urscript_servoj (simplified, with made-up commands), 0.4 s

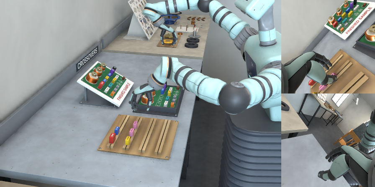R joints 132 76 -135 68 -115 152 -63, 471 -469 994, 0 0 -100, -100 0 0, 39, tips 12 13 105, 18 65 105, 3 65 105. L joints 87 75 -63 110 90 -78 73, 586 216 935, 0 0 -100, -99 17 0, 27, tips 13 -19 105, 20 -59 105, 5 -59 106. Torso joints 157. Base. Camera 540 1414 1538, 4 -91 -41, -100 -5 1
right: servoj([2.3088, 1.3321, -2.3574, 1.1797, -2.0001, 2.6526, -1.0934])
right: rq_move(130)
right: set_thumb([0.012, 0.013, 0.105])
right: set_index([0.018, 0.065, 0.105])
right: set_middle([0.003, 0.065, 0.105])
left: servoj([1.5260, 1.3079, -1.1058, 1.9171, 1.5714, -1.3589, 1.2756])
left: rq_move(170)
left: set_thumb([0.013, -0.019, 0.105])
left: set_index([0.020, -0.059, 0.105])
left: set_middle([0.005, -0.059, 0.106])
set_torso([0.157])
set_base([0.000, 0.000, 0.0000])

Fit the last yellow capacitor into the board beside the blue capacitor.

left: servoj([1.4096, 1.4286, -1.0397, 1.7050, 1.6824, -1.1855, 0.8444])
left: rq_move(169)
set_base([0.000, 0.000, -0.0004])
